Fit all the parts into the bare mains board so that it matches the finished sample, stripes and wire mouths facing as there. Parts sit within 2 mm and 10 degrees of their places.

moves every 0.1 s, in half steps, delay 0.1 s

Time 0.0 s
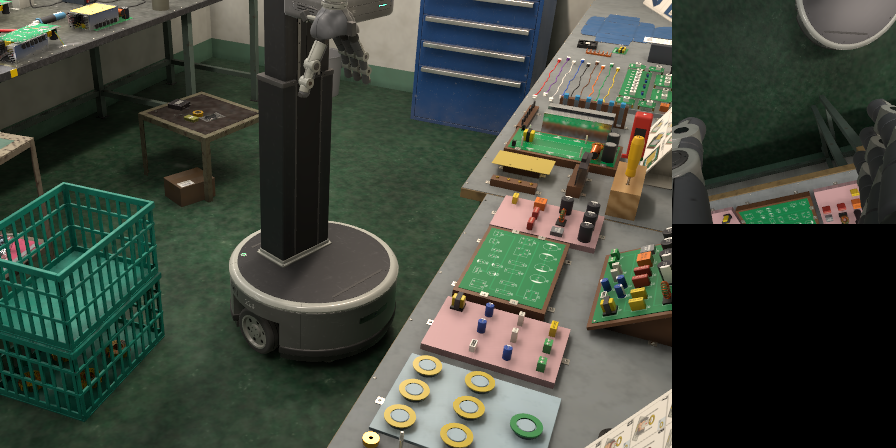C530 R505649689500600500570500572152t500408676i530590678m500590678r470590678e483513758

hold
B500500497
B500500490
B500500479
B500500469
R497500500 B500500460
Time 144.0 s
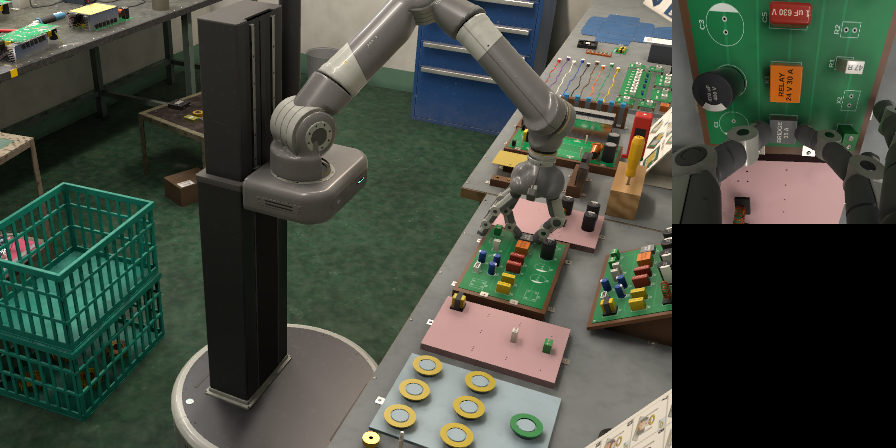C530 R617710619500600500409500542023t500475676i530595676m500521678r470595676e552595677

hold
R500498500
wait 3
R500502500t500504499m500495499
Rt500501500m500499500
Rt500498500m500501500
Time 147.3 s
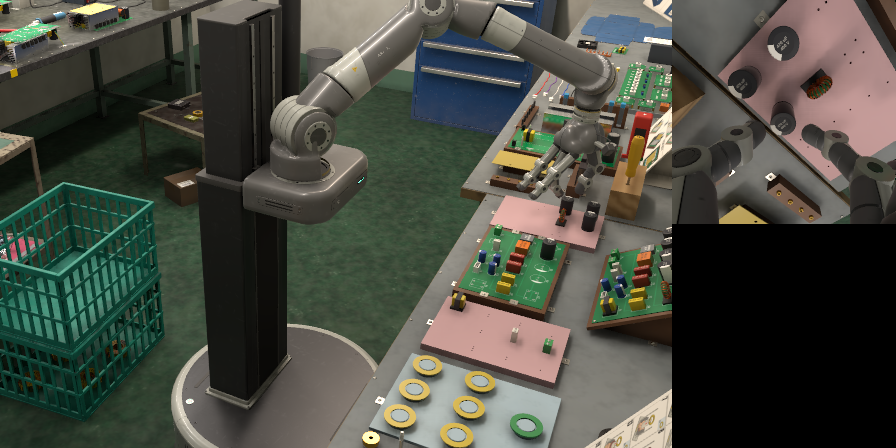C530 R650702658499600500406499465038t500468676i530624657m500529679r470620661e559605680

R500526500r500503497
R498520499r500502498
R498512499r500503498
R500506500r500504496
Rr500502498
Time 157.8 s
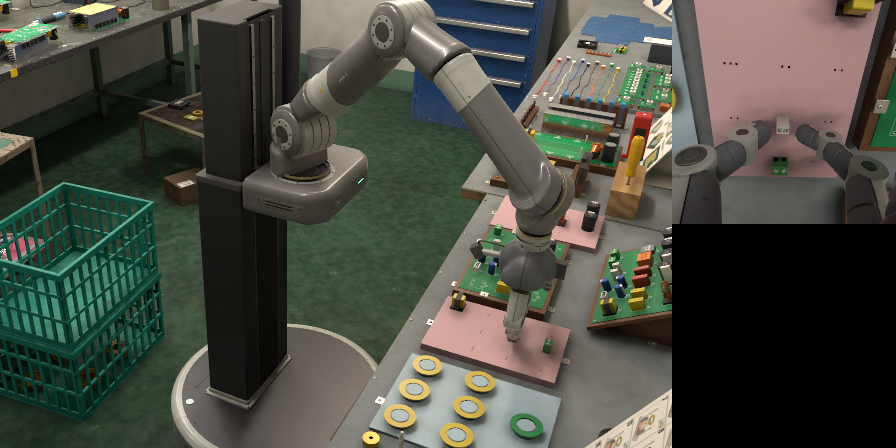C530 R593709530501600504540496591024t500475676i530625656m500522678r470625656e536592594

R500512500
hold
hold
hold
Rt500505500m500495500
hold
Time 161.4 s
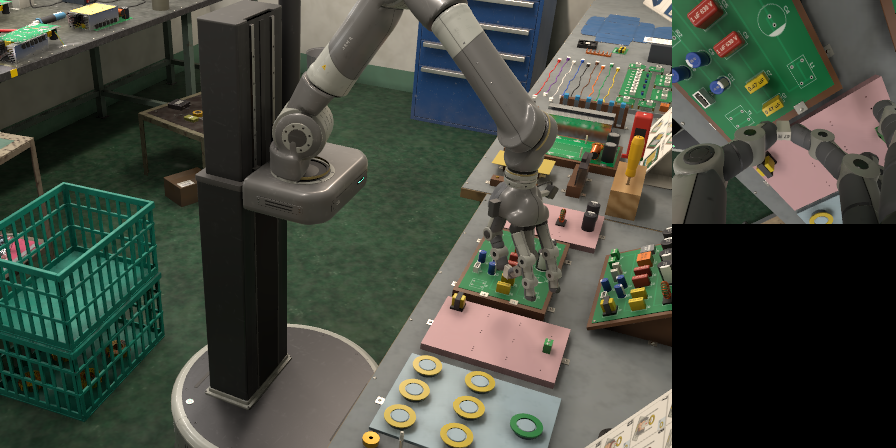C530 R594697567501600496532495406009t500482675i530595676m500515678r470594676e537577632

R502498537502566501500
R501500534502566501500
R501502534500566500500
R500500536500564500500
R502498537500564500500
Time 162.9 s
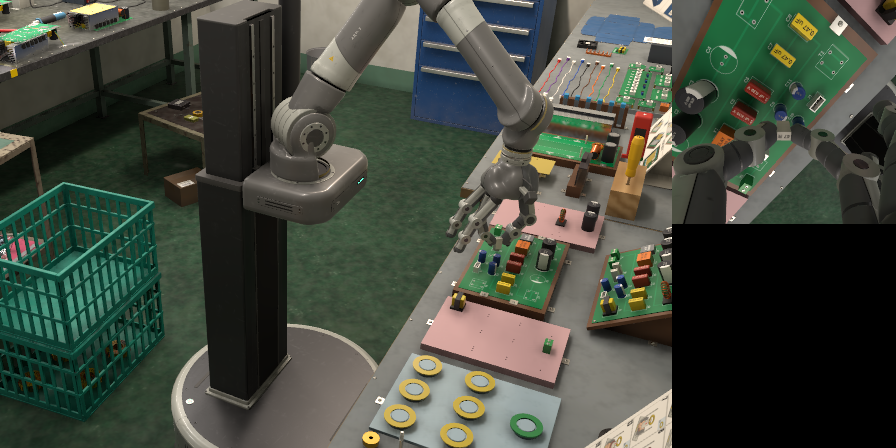C530 R595699595496600500400496497009t500482675i530595676m500515678r470594676e542582662

R500512533500564500500
R501520528500554500500
R501530521500538500500
R499526512500522500500
R499512502
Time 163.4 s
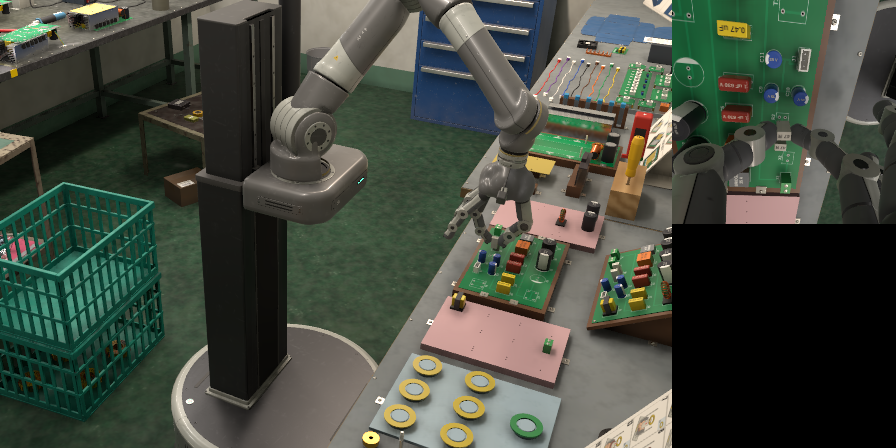C530 R595705602496600501409496540009t500482675i530595676m500515678r470594676e546587670

R500502500
hold
R500498500500500500500
hold
R500504500
R502512501
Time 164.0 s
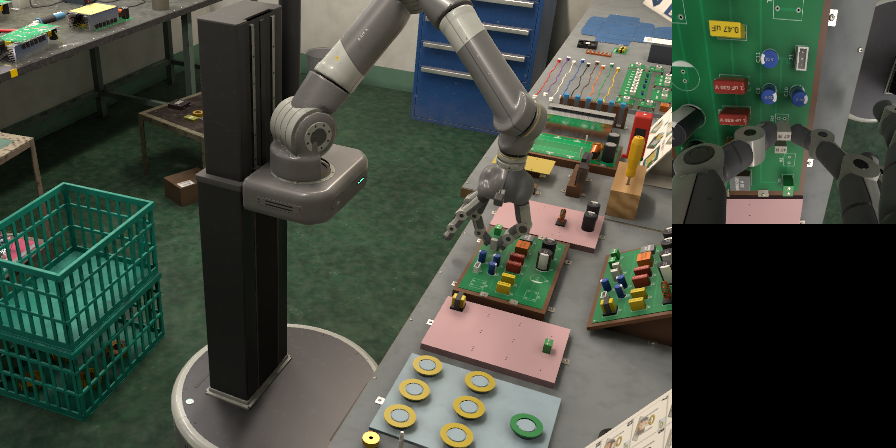C530 R595705602496600501409496540009t500482675i530595676m500515678r470594676e547588670

R502514501
R500510500
R498510499
R500510500
R500506500
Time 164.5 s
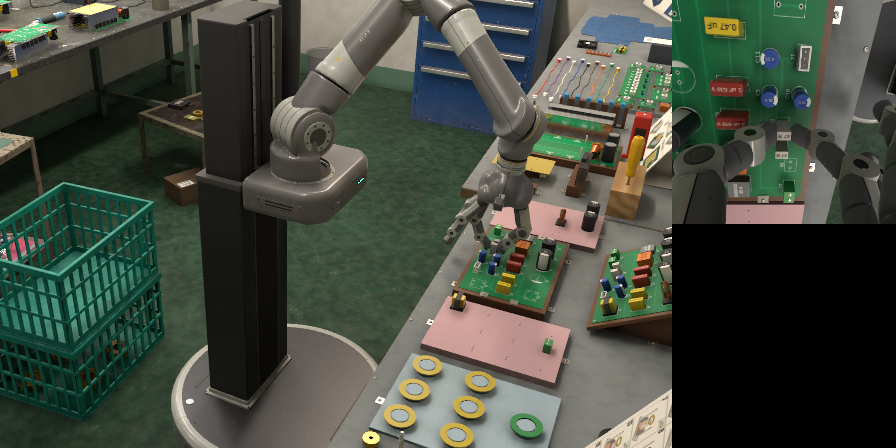C530 R595708602496600502409496540009t500482675i530595676m500515678r470594676e548589670

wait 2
R500500500
hold
Rt500504499m500493498
R500502500t500501500m500499500
Rt500498500m500501500
Rt500497500m500503500
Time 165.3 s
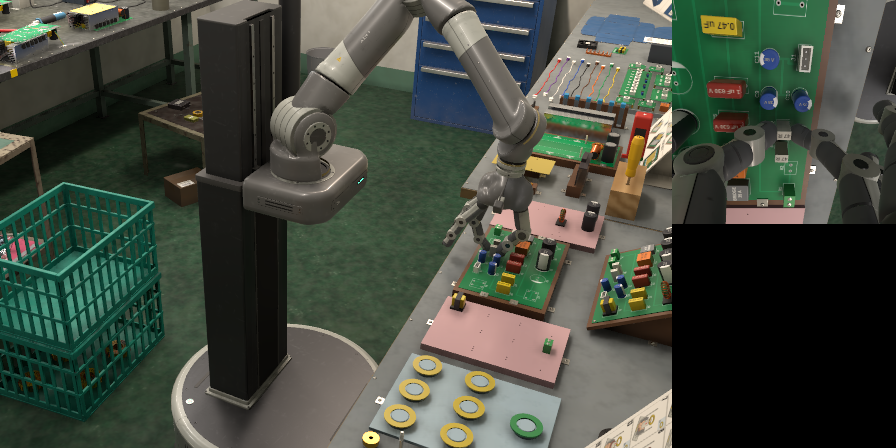C530 R595709602496600501409496540012t500481676i530595676m500516678r470594676e549589670

Rt500496500m500504500
Ri500502499r500502499
Ri500512493m500503500r500512494
Ri500517491r500520489
R500490497i500516490r500517490
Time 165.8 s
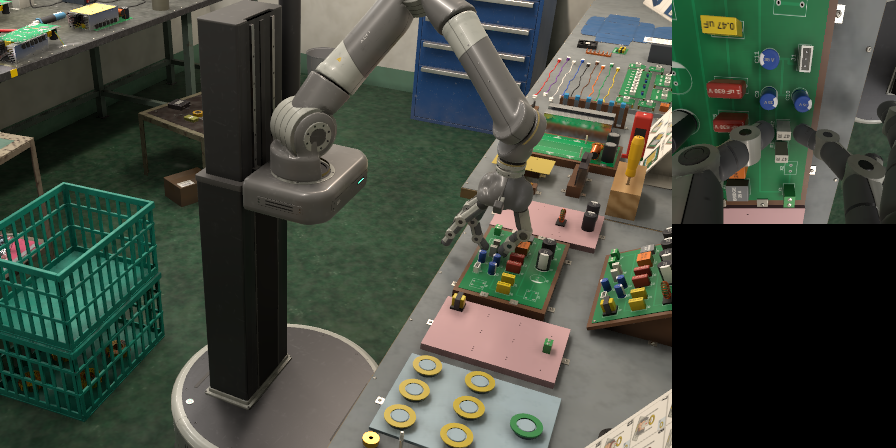C530 R595709602496600501409496540019t500478676i530605671m500520678r470605671e549589670

R500474490i500516489r500514491
R503464470i500513490r500510492
R508464441t500499500r500509493
R512470416i500504496r500506495
R514478407i500502498
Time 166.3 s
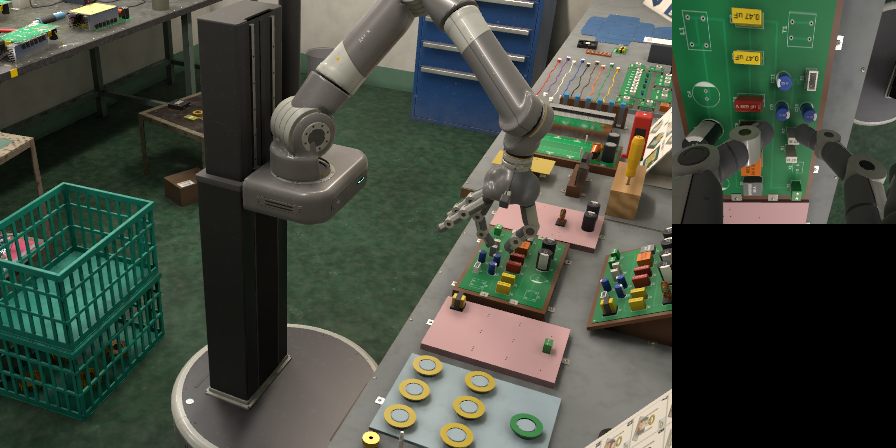C530 R598700587496600502409496540021t500477676i530623658m500521678r470623658e550589663

R512484406
R512488403
R512492403i500501499
R512496403
R514500404
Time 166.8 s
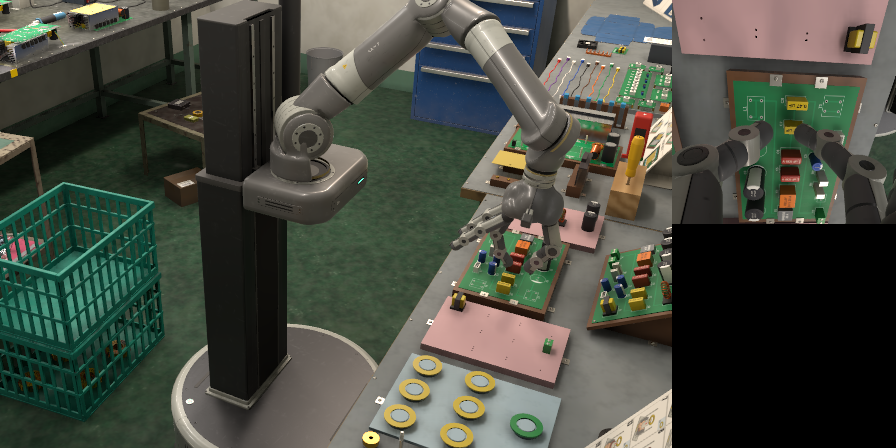C530 R601698563495600502409495540021t500477676i530624657m500521678r470624657e561596644

R514500404
R512504403
R512508403
R514512404
R514518407
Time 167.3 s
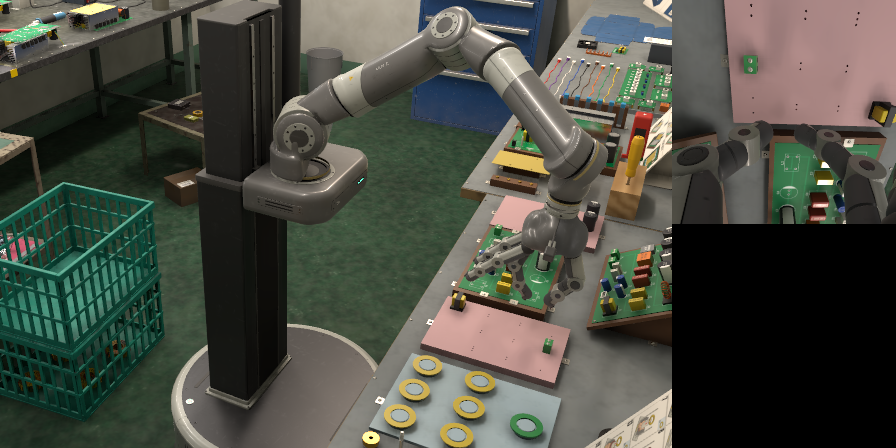C530 R605699536495600502409495540021t500477676i530625657m500521678r470624657e567607622

R510526425
R506532449
R504526475
R503512492
R501502498498502499500
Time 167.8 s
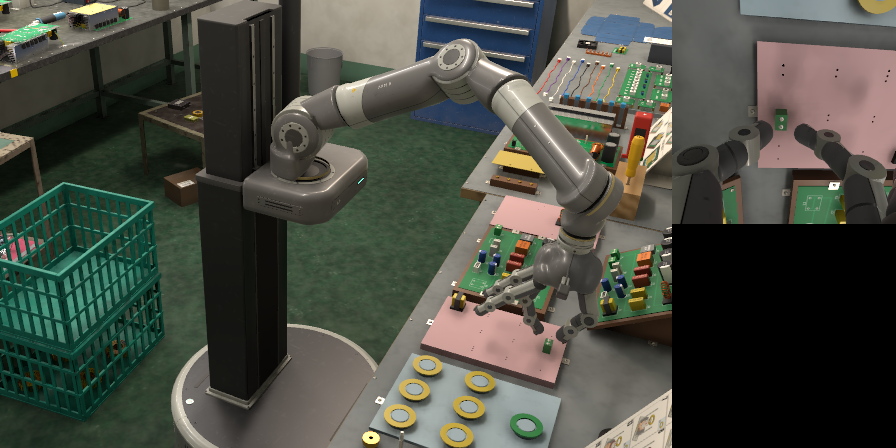C530 R606706524496600502409495540021t500477676i530625657m500521678r470624657e569616610

hold
hold
R500510500t500499500m500501500
R500520500
R500526500
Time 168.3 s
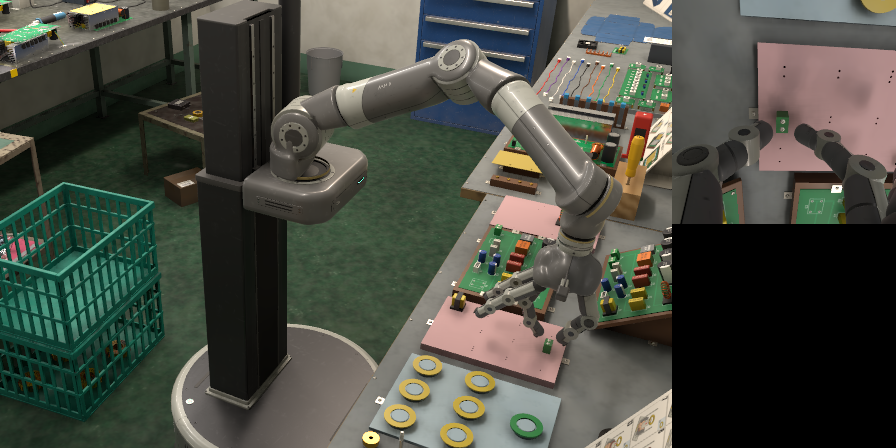C530 R607709524496600502409496541022t500476676i530625657m500521678r470624657e569617610

R500522500
R500516500
R500512500
hold
hold
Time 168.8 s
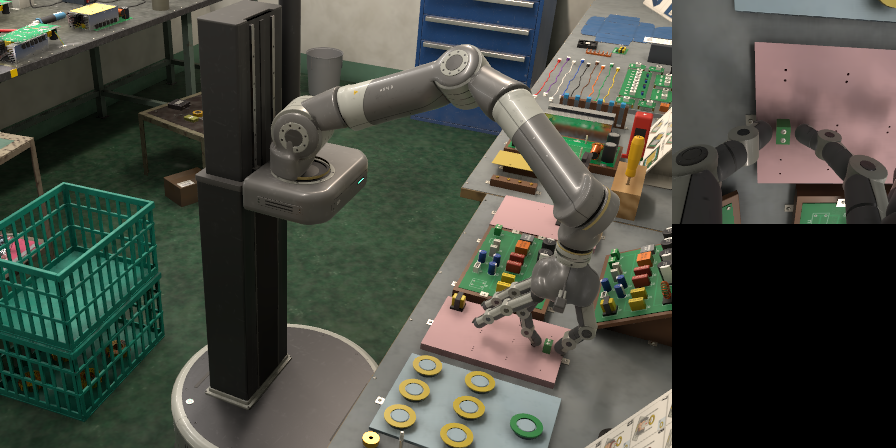C530 R606712524496600502409496541022t500476676i530625657m500522678r470624657e570619610

hold
Rt500505500m500494500
hold
Rt500505500m500494500
Rt500505500m500494500
Rt500505500m500494500
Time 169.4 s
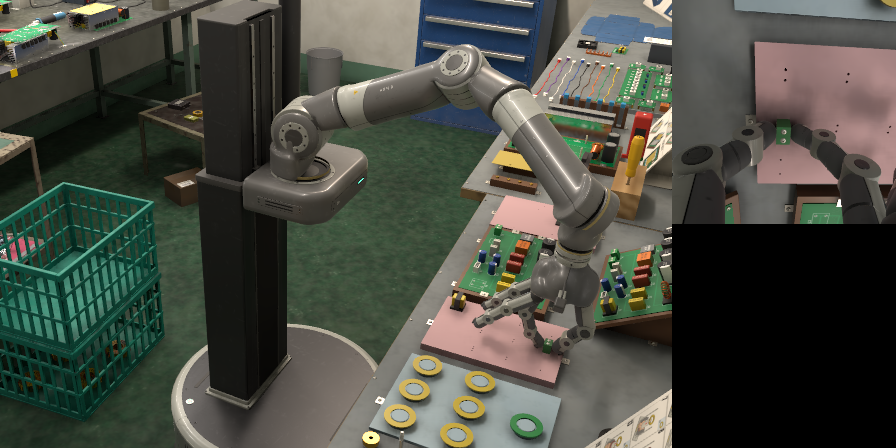C530 R607712524496600502409496541012t500481676i530625657m500516679r470624657e570619610

Rt500502499i500499501m500496498
Rt500505497i500495505m500491495r500495504
Rt500508496i500493506m500486493r500493506
R499490504i500493506r500492506
R498470509t500508497i500492506r500492506
R498454529i500492506m500487495r500492506
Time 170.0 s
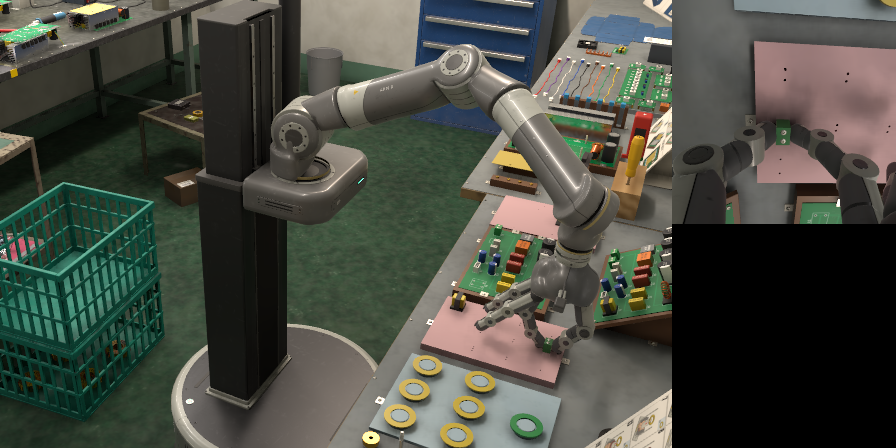C530 R606709525496600502409496541009t500482675i530617664m500514678r470615664e569617611

R496450560i500492506r500492505
R495454585i500492505r500492505
R492462598i500492505r500492505
R491472599r500492505
R492480602i500494503r500492504
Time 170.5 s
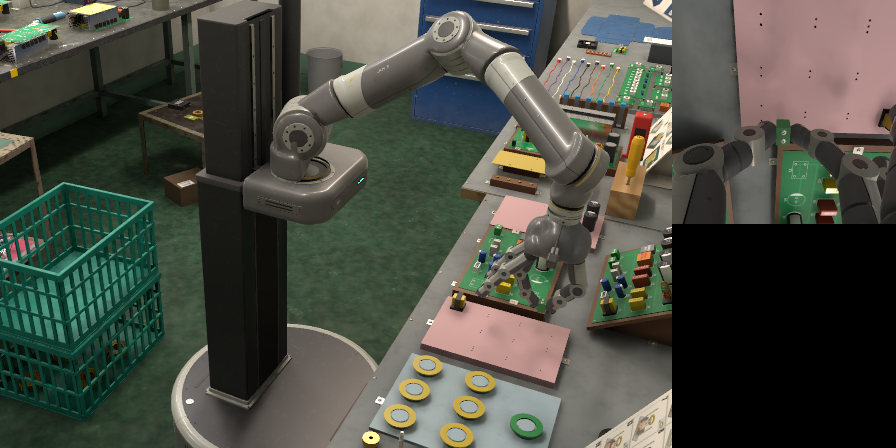C530 R605698547497600501409497541009t500482675i530605672m500514678r470603672e565602632

R492484605r500493504
R492488605i500496502r500494503
R492492605i500496502
R492494605
R492498605
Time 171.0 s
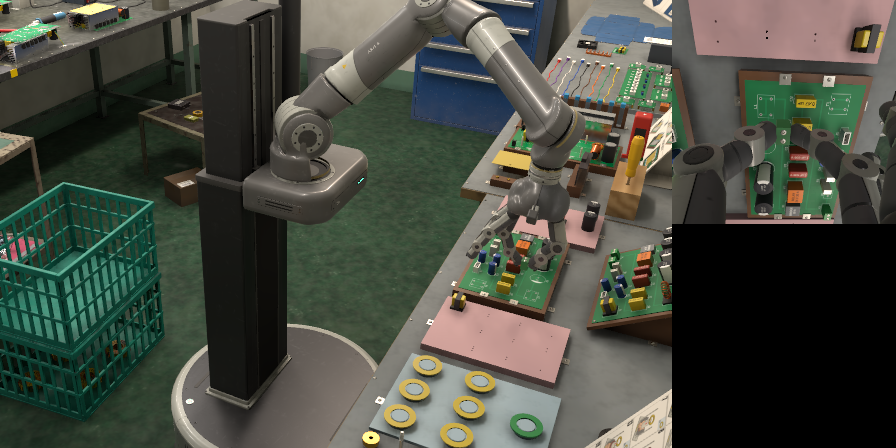C530 R602695576497600501409497541009t500482675i530598675m500514678r470595676e555591654

R492502605i500497501
R492506605
R492512602e464490566
R492520602
R492528598
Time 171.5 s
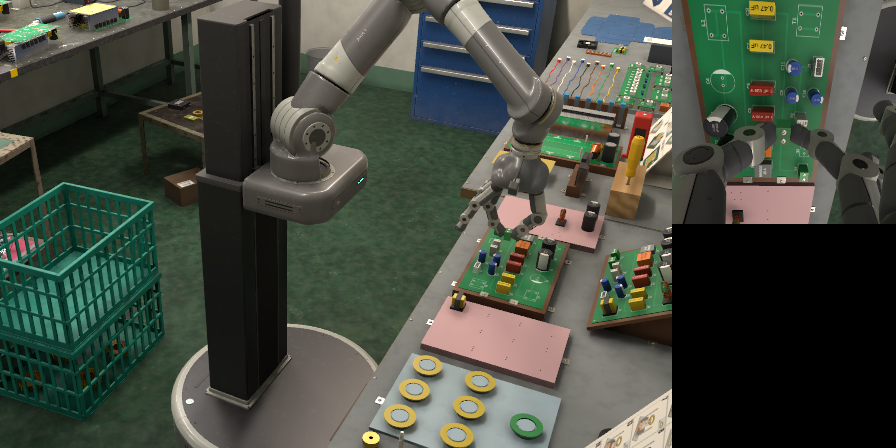C530 R600697602497600501409497541009t500482675i530595676m500514678r470595676e544586672

R493534578
R495542552
R499534527
R499516507
R500502500
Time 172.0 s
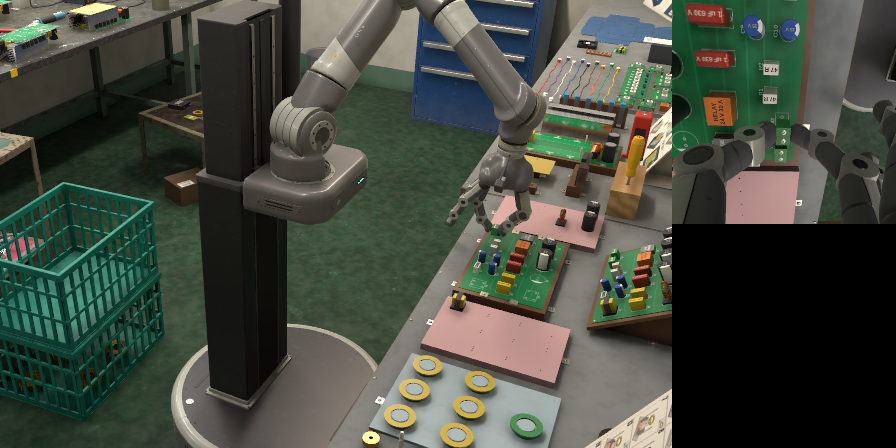C530 R599706618496600501409496541009t500482675i530595676m500514678r470595676e542588680

hold
hold
R500508500
R500514500
R500514500
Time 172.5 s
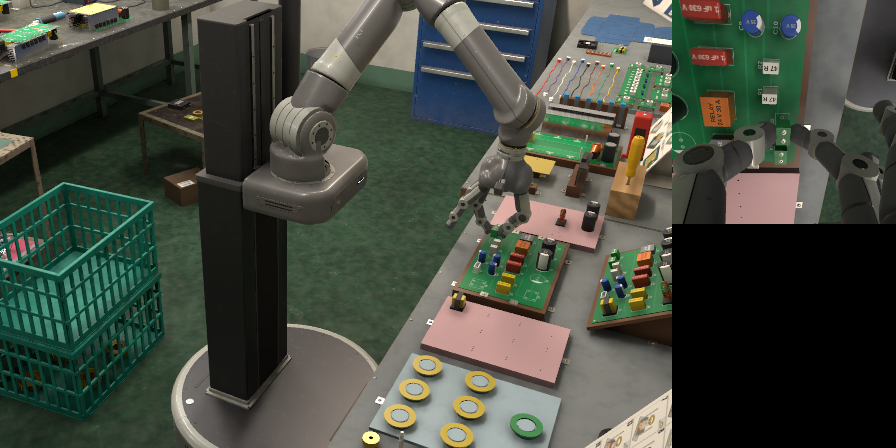C530 R599708618496600502409496541009t500482675i530595676m500514678r470595676e543589680

R500510500
R500508500
R500508500
hold
hold
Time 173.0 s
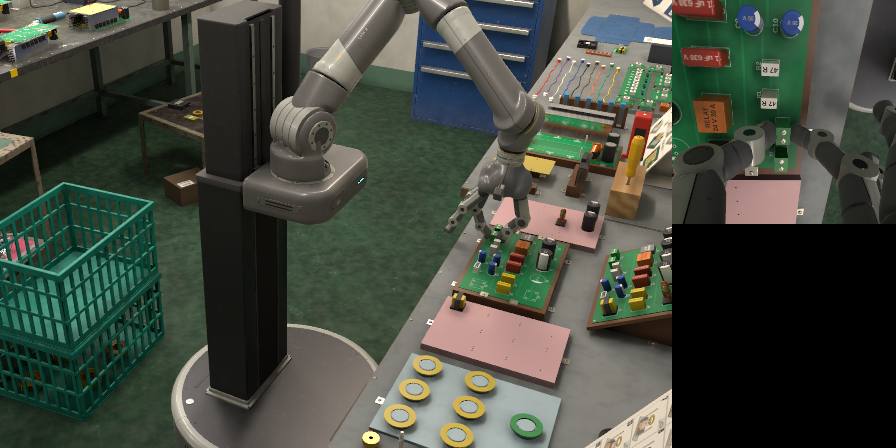C530 R599710618496600502409496541009t500482675i530595676m500514678r470595676e544590680

hold
R500502500t500504499m500494498
Rt500499500m500499500
Rt500498500m500501500
Rt500497500m500502500
Rt500496500m500504500
hold
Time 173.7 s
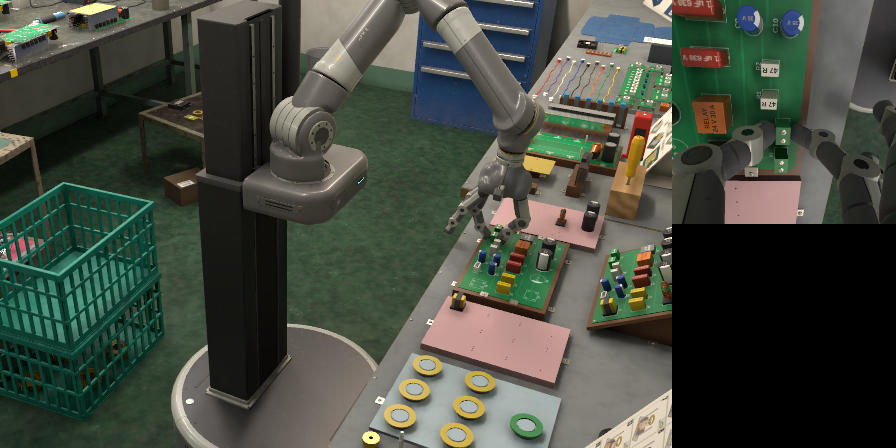C530 R599710618496600502409496541015t500479675i530595676m500517678r470595676e544590680

Rt500497500
R500498500
R503480502t500498500
R511460506500498500500t500501500i500510495m500502499r500510495
R541458519500490500500t500501500i500519490r500517491
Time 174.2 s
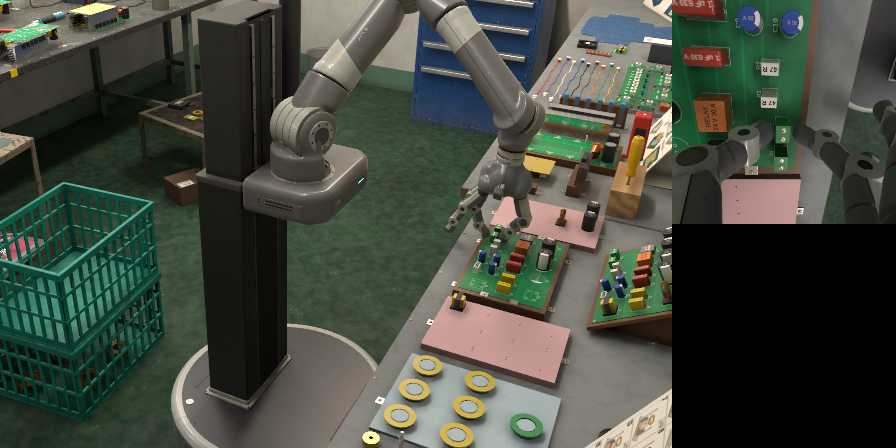C530 R599707619496600502409496541020t500476675i530595676m500519678r470595676e542588680

R571466535500484500500i500520488r500519489
R587476545499480502500i500514490m500501500r500515490
R590480544500478503500i500510492r500511492
R592484544502478501500i500511490r500508493
R593488547501480498500i500510492r500506495
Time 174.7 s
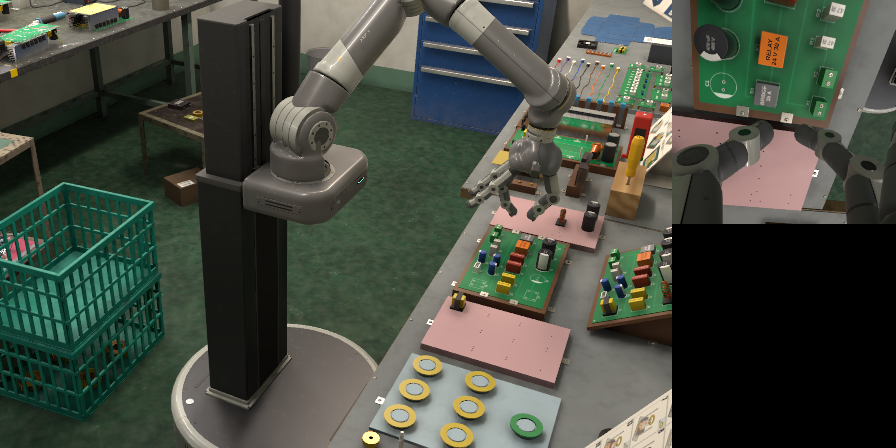C530 R623699630494600501403494523020t500477675i530619662m500521678r470620662e549595681

R592492548501480498500i500505496
R591494546502478501500i500504496r500505496
R594496545503478500500
R594498545501480498500i500502498
R591502546501480498500i500505496
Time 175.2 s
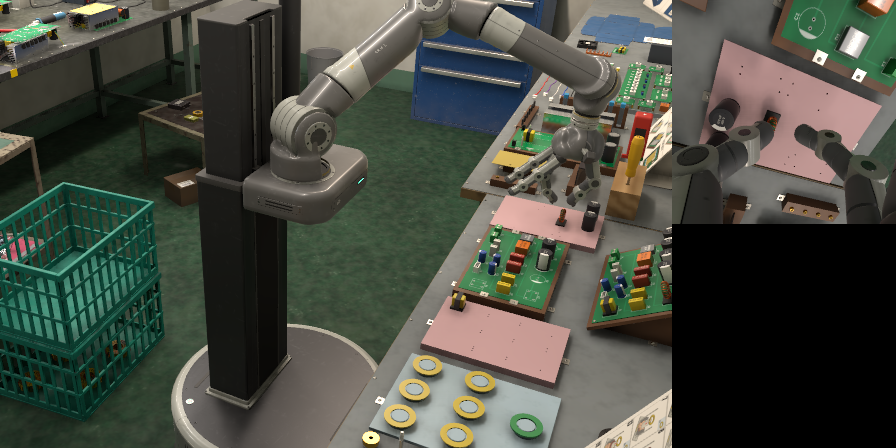C530 R646697642493600500400493505020t500477675i530621660m500521678r470624658e563608678

R588508543501480498500
R568516533501484498500i500502498
R544522522501490496500
R521514512
R506504502502498497500
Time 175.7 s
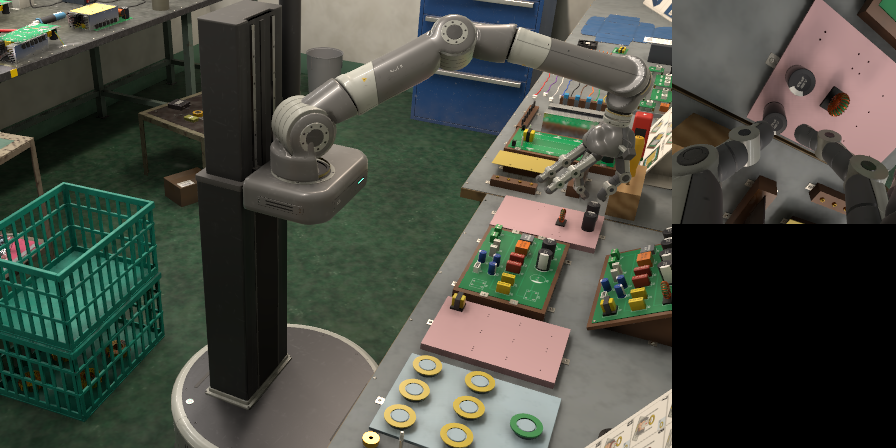C530 R664701652493600499401493491020t500477675i530625657m500521678r470625657e573621673

hold
hold
hold
hold
R500510500t500490501m500509501
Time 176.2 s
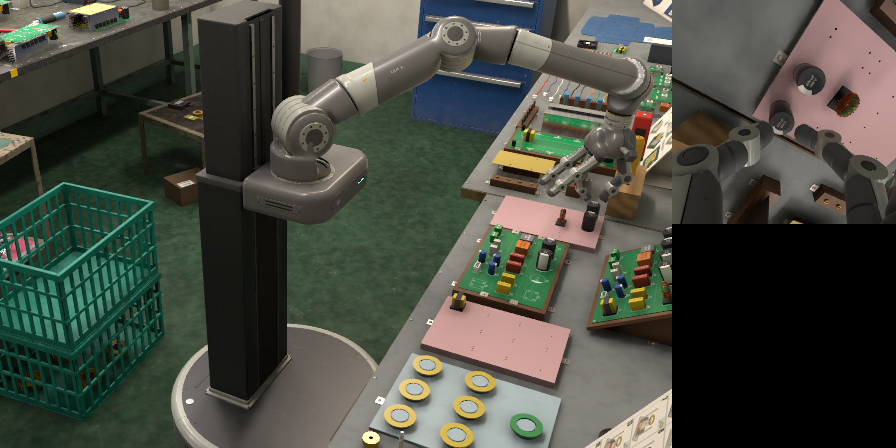C530 R664701652494600500401494490021t500477675i530625657m500521678r470625657e572620673

R500522500
R500528500t500492500
R500526500m500503500
R500520500
R500512500
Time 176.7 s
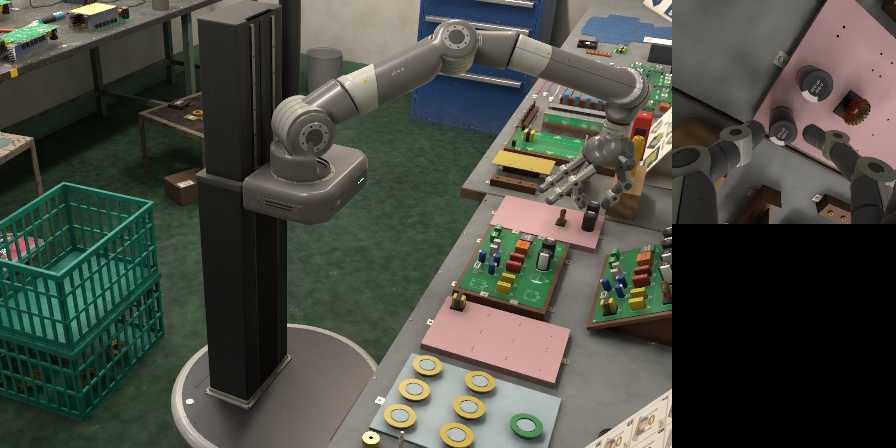C530 R664707652494600500401494490038t500468676i530625657m500530678r470625657e573623673

R500504500
hold
R500500500
hold
Rt500504500m500495500
hold
Rt500505500m500495500
Rt500504500m500494500
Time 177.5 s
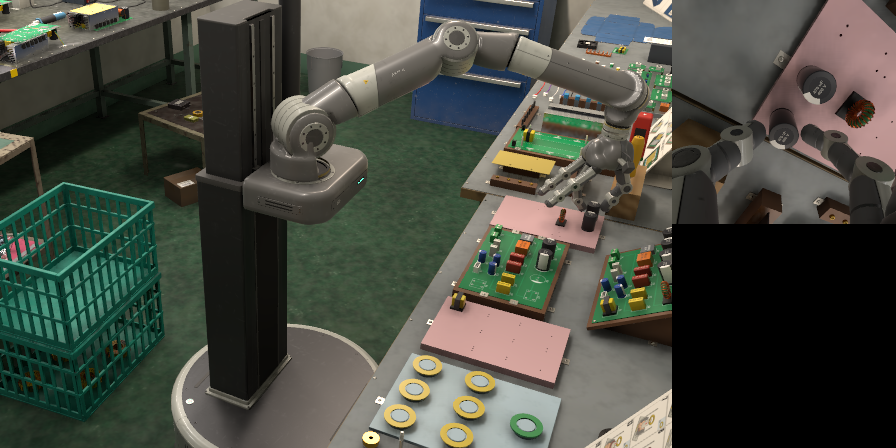C530 R664708652494600500401494490032t500471676i530625657m500526678r470625657e573623674

Rt500504500m500495500
Rt500501500m500499500
Rt500502499i500498501m500495498r500499501
Rt500505498i500493506m500491496r500495504
R498496499i500493506r500493506
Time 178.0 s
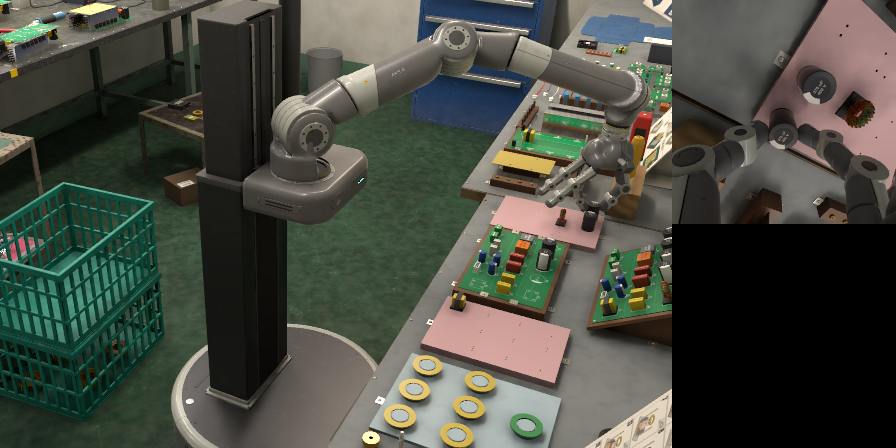C530 R664708652494600500401494490026t500473676i530622659m500522678r470623658e573623674

R497482498t500506498i500492506r500493506
R493464492i500492506m500492498r500492506
R478452476i500492506r500492506
R460446457i500492505r500492506
R449454442i500492505r500492505
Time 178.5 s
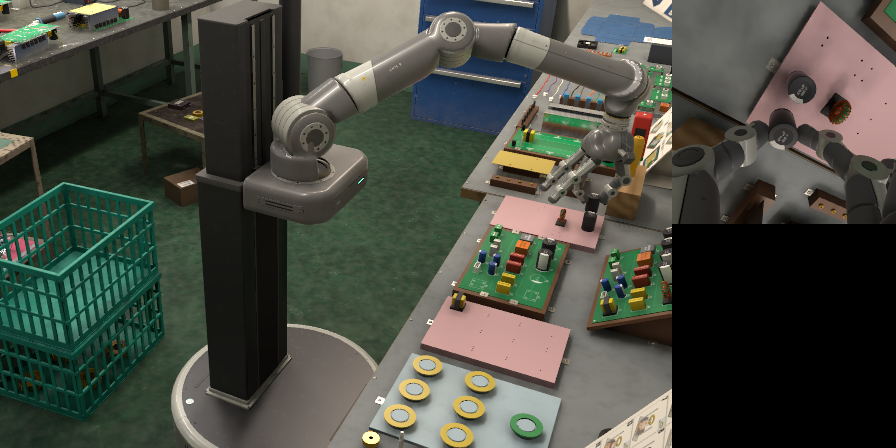C530 R660698647494600500401494490025t500474675i530610668m500522678r470611668e569615673

R442466435499500502500i500492505r500494504
R437478431i500492505
R436486430i500492504r500496502
R435494427i500495502r500498501
R437504428i500497501r500498501
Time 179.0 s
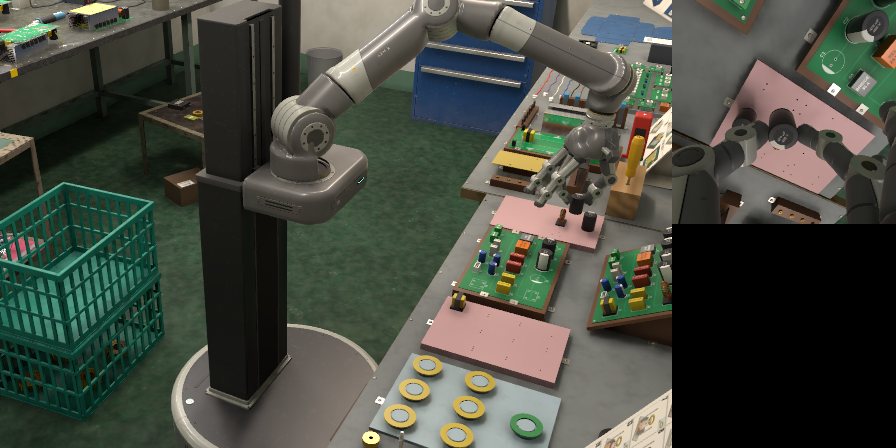C530 R643692627494600500401494490025t500474675i530598675m500522678r470603673e560600670

R439518432i500497501r500497501
R445530440
R463538459r500497501
R480538477r500496502
R493524492r500495502
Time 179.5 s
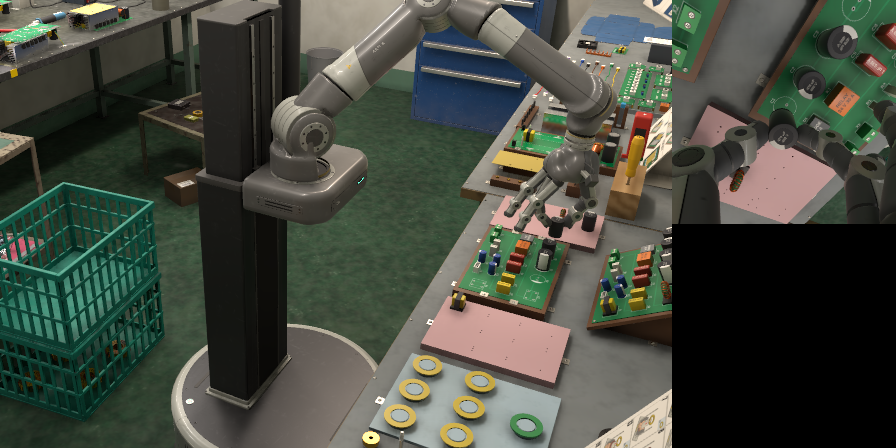C530 R630701614494600500401494490025t500474675i530595676m500522678r470598675e559597667

hold
hold
hold
hold
R500506500500502503500
R497514500499502504500
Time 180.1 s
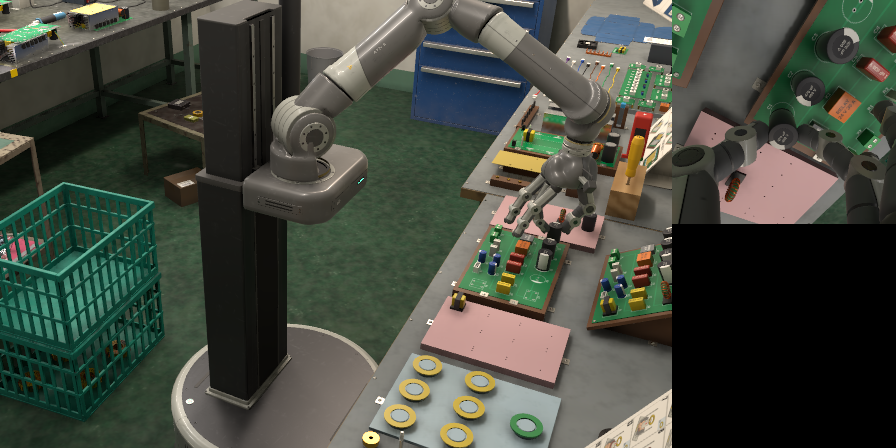C530 R630702614493600499401493490025t500474675i530595676m500522678r470595676e559598667

R498516499
R500510500
R500508500
R500508500
hold
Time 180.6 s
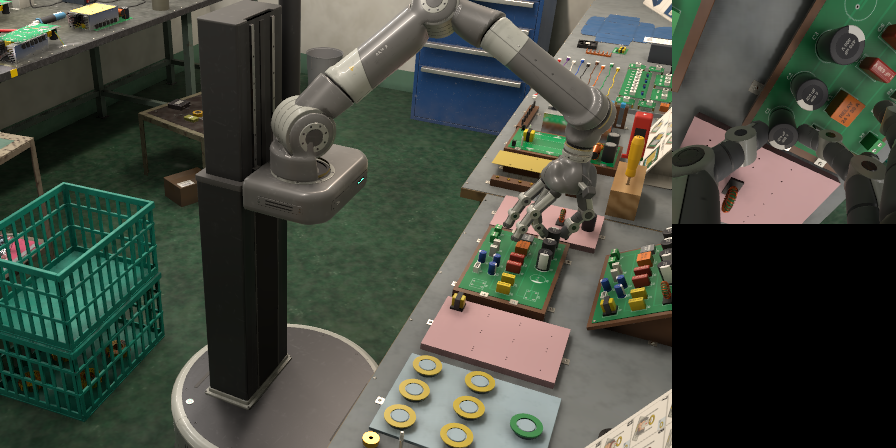C530 R630705614492600499401492491025t500474675i530595676m500522678r470595676e561600667

hold
hold
R500502500t500503500m500496499
Rt500499500m500499500
Rt500498500m500501500
Rt500497500m500503500
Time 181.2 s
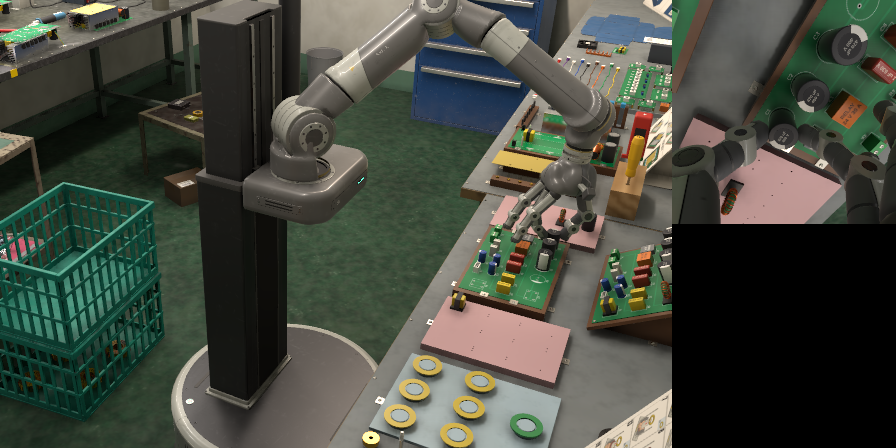C530 R630706614492600499401492491028t500472676i530595676m500523678r470595676e561600667

Rt500496500m500504500
Rt500497500
Rt500499500i500508496m500503500r500509496
R500498500i500516491r500517491
R500480503500498500500i500517490m500502500r500517490
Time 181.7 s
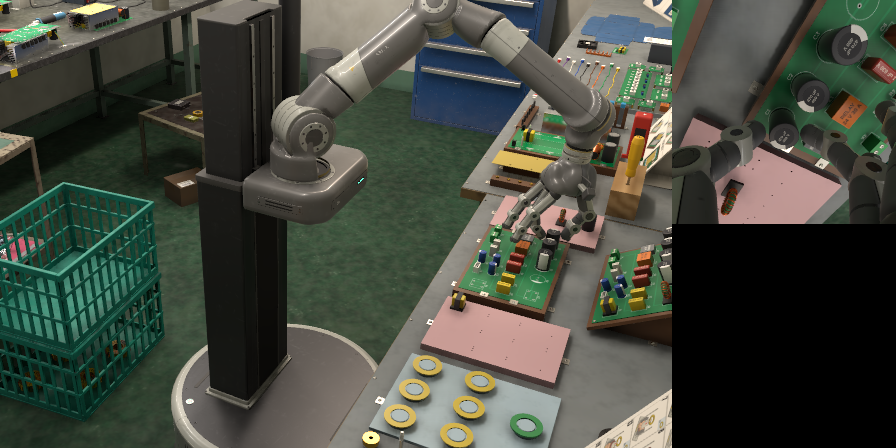C530 R630705614492600499401492491036t500469676i530606670m500528678r470607670e561600667

R503460510500492500500i500516490r500516489
R512460530500472500500i500512492r500514490
R524472551500452500500t500499500i500510493r500511492
R529482560500442500500i500507494r500506495
R528490562501440498500
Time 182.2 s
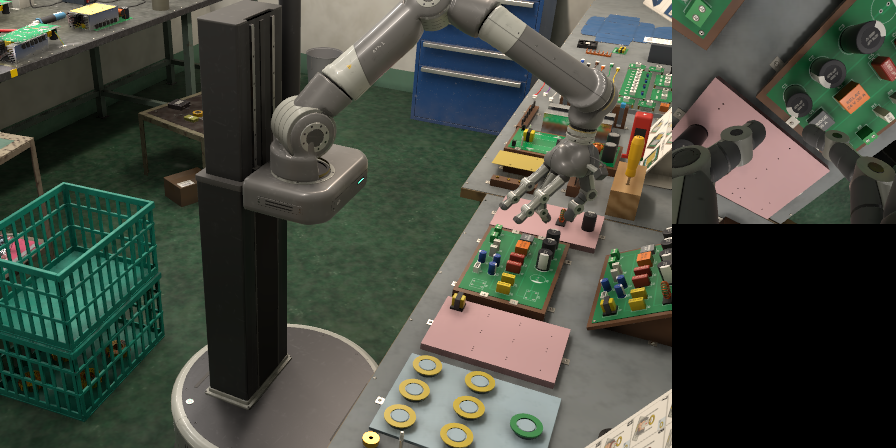C530 R635697624493600496409492459037t500469676i530622659m500529678r470623658e557596668

R528494562501440498500r500502498
R528498565501438498500
R529504563501440498500
R527510559503444500500
R520520546503456500500e507510511
